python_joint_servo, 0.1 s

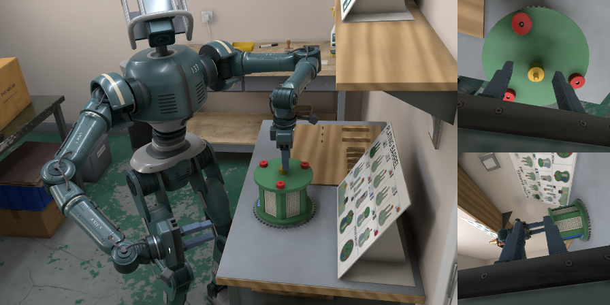R joints 65 54 -86 64 4 66 -22, 565 -239 185, 27 96 -1, -1 -1 -100, 30. L joints 95 36 -94 100 -87 89 -74, 464 135 186, 1 1 -100, 67 -74 0, 60. Torso joints 452. Base. Camera 1310 -680 905, -71 50 -50, 62 78 -8
right.servo_j([1.143, 0.947, -1.509, 1.115, 0.064, 1.147, -0.393])
right.gripper.move(0.030)
left.servo_j([1.658, 0.623, -1.633, 1.739, -1.512, 1.553, -1.298])
left.gripper.move(0.060)
torso.move(0.452)
base.move(0.000, 0.000, 0.000)

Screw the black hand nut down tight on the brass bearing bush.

right.servo_j([1.143, 0.947, -1.510, 1.116, 0.063, 1.145, -0.392])
left.servo_j([1.676, 0.721, -1.620, 1.720, -1.499, 1.584, -1.370])
